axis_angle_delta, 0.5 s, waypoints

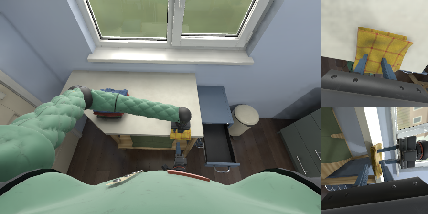R 379 -108 787, 98 -3 -18, 18 -1 98, 35. L 477 -119 796, 0 0 -100, -6 -100 0, 40. Base. Head 0 57. Camera 126 -2 1638, 54 0 -84, 0 -100 0

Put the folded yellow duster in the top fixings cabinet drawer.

right position: 5.5 -0.6 -0.9; rotation: 0.79 0.61 0.06 0.3; gripper: 4.0
left position: -0.1 0.0 -0.1; rotation: 0.14 0.97 -0.20 0.2
base: 0.0 0.0 0.0
head: 0.1 0.0
